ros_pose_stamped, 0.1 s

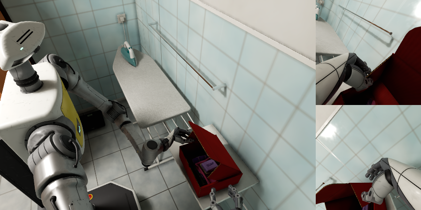R 563 -414 239, 39 90 -20, 92 -38 4, 45, tips 14 20 134, 25 82 136, 7 82 135, -11 82 132. L 614 -113 156, 83 -43 -35, -46 -89 0, 2, tips 18 -44 133, 25 -63 135, 6 -61 135, -11 -57 131. Base. Camera 262 -620 999, 24 67 -70, 92 -39 -6
right_pose: {position: {x: 0.5628, y: -0.4135, z: 0.2391}, orientation: {x: -0.638, y: -0.442, z: -0.534, w: 0.336}}
right_gripper: {position: 0.0449}
right_thumb: {thumb_x: 0.0136, thumb_y: 0.0205, thumb_z: 0.1339}
right_index: {index_x: 0.0253, index_y: 0.0815, index_z: 0.1358}
right_middle: {middle_x: 0.0066, middle_y: 0.0817, middle_z: 0.1355}
right_ring: {ring_x: -0.0112, ring_y: 0.0820, ring_z: 0.1316}
left_pose: {position: {x: 0.6144, y: -0.1133, z: 0.1564}, orientation: {x: 0.797, y: -0.196, z: 0.556, w: 0.135}}
left_gripper: {position: 0.0019}
left_thumb: {thumb_x: 0.0175, thumb_y: -0.0441, thumb_z: 0.1333}
left_index: {index_x: 0.0251, index_y: -0.0630, index_z: 0.1353}
left_middle: {middle_x: 0.0064, middle_y: -0.0613, middle_z: 0.1351}
left_ring: {ring_x: -0.0110, ring_y: -0.0574, ring_z: 0.1314}
base: {forward: 0.0000, left: 0.0000, turn_left: 0.000}

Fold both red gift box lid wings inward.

right_pose: {position: {x: 0.5713, y: -0.4113, z: 0.2600}, orientation: {x: -0.614, y: -0.509, z: -0.513, w: 0.318}}
right_gripper: {position: 0.0453}
right_thumb: {thumb_x: 0.0139, thumb_y: 0.0200, thumb_z: 0.1339}
right_index: {index_x: 0.0252, index_y: 0.0811, index_z: 0.1357}
right_middle: {middle_x: 0.0066, middle_y: 0.0819, middle_z: 0.1355}
right_ring: {ring_x: -0.0112, ring_y: 0.0823, ring_z: 0.1316}
left_pose: {position: {x: 0.6146, y: -0.1137, z: 0.1559}, orientation: {x: 0.797, y: -0.197, z: 0.555, w: 0.137}}
left_gripper: {position: 0.0000}
left_thumb: {thumb_x: 0.0175, thumb_y: -0.0494, thumb_z: 0.1317}
left_index: {index_x: 0.0239, index_y: -0.0560, index_z: 0.1331}
left_middle: {middle_x: 0.0063, middle_y: -0.0600, middle_z: 0.1345}
base: {forward: 0.0000, left: -0.0001, turn_left: 0.000}
